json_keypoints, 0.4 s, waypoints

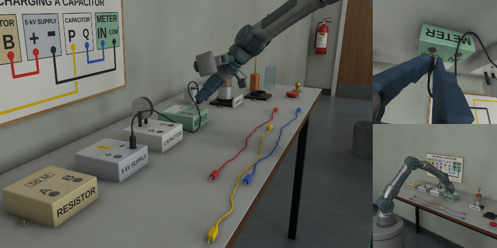R 754 37 944, 57 27 -78, -30 95 12, 10. Base. Camera -41 943 1237, 66 -69 -31, -72 -69 1
{"arm": {"points": [686.0, 4.0, 1036.8, 758.6, 22.8, 942.0, 749.7, 51.0, 945.4]}, "base": [0.0, 0.0, 0.000]}

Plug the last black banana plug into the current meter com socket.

{"arm": {"points": [686.3, 4.5, 1026.7, 757.5, 27.9, 932.5, 751.5, 46.9, 934.8]}, "base": [0.1, 0.2, 0.000]}
